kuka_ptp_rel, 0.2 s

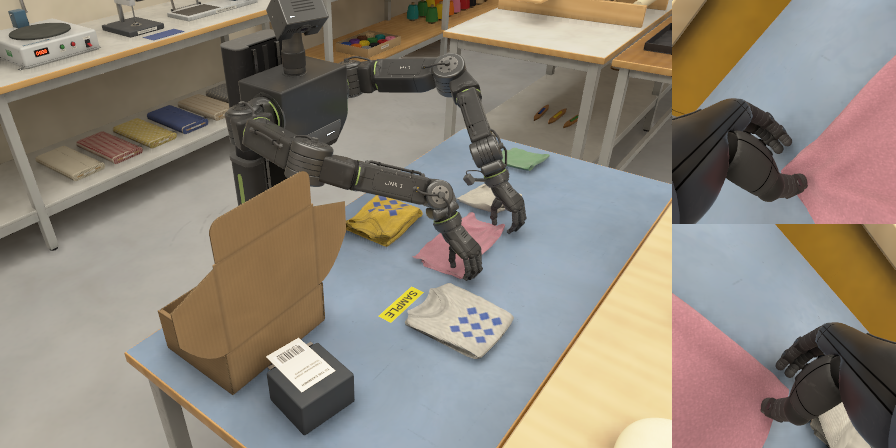R joints 96 20 -115 68 77 -50 55, 666 -99 21, -10 -1 -99, 99 6 -11, 32, tips 12 17 105, 17 62 106, 4 62 105, -10 62 103, -23 64 92. L joints 101 22 -123 73 81 -46 58, 656 122 22, -11 1 -99, -99 4 11, 32, tips 13 -17 104, 17 -62 105, 4 -62 105, -10 -62 102, -23 -64 92. Torso joints 617. Base. Camera 1186 -1118 882, -56 62 -55, 76 65 -4

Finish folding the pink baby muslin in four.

L: PTP_REL {A1 0.06, A2 -0.03, A3 0.00, A4 0.19, A5 -0.13, A6 -0.06, A7 0.26}
L: GRIP(32.4)
